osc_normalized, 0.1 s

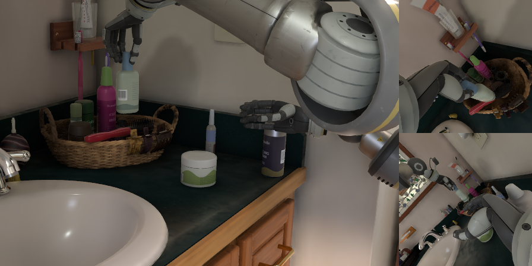R 529 45 1016, 4 100 -2, 100 -4 6, 49, tips 13 9 105, 17 70 105, 3 70 105, -11 70 102, -23 72 92. L 783 201 1096, 2 -1 -100, -95 -30 -1, 14, tips 13 -26 104, 18 -53 105, 3 -51 105, -11 -47 102, -23 -49 92. Camera -510 802 1318, 82 -50 -26, -51 -86 4

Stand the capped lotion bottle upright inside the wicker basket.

[0.000, 0.000, 0.000, 0.000, 0.000, 0.000, -0.22, 0.000, 0.000, 0.000, 0.000, 0.000, 0.000, 0.000, 0.000, 0.000, 0.000, 0.000, 0.000, 0.000, 0.000, 0.000, 0.089, 0.036, -0.009, 0.003, 0.006, 0.126, 1.00, 0.000, 0.000, 0.000, 0.000, 0.000, 0.000, 0.000, 0.000, 0.000, 0.000, 0.000, 0.000, 0.000, 0.000, 0.000]
